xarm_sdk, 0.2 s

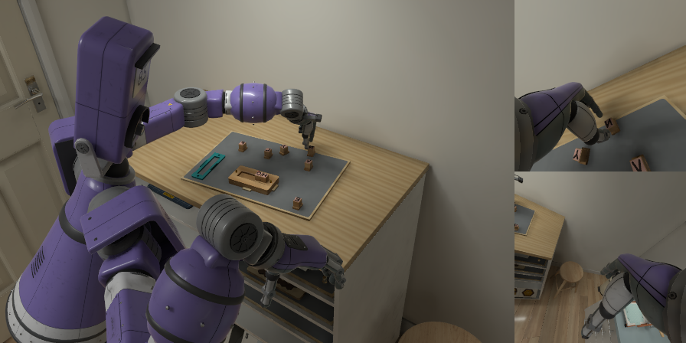R 291 -451 329, 0 0 -100, 100 0 0, 96, tips 15 -12 123, 21 106 124, 4 106 125, -13 107 122. L 713 260 58, 0 -1 -100, -74 -67 1, 15, tips 15 -25 124, 15 -68 126, 7 -44 74, -10 -41 66. Base. Camera 52 -919 961, 30 74 -60, 90 -42 -7
right.set_servo_cartesian([291.3, -450.9, 328.9, 180.0, 0.0, 90.0])
right.set_gripper_position(850)
right.move_thumb(14.9, -12.0, 123.1)
right.move_index(21.1, 105.6, 124.2)
right.move_middle(3.9, 106.3, 125.3)
right.move_ring(-12.6, 106.7, 121.6)
left.set_servo_cartesian([712.7, 259.9, 58.3, 179.7, -0.1, -48.1])
left.set_gripper_position(137)
left.move_thumb(15.2, -25.5, 124.3)
left.move_index(15.2, -68.2, 125.8)
left.move_middle(6.6, -43.7, 74.2)
left.move_ring(-9.9, -40.8, 65.6)
base.move(0.0, 0.0, 0.0)

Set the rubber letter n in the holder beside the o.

right.set_servo_cartesian([291.5, -451.2, 328.7, 180.0, 0.0, 90.0])
left.set_servo_cartesian([717.9, 254.8, 42.3, 179.8, -0.1, -48.1])
left.set_gripper_position(139)
left.move_thumb(15.1, -25.6, 124.3)
left.move_index(15.0, -67.9, 125.8)
left.move_middle(6.5, -43.8, 74.4)
left.move_ring(-9.9, -40.8, 65.7)
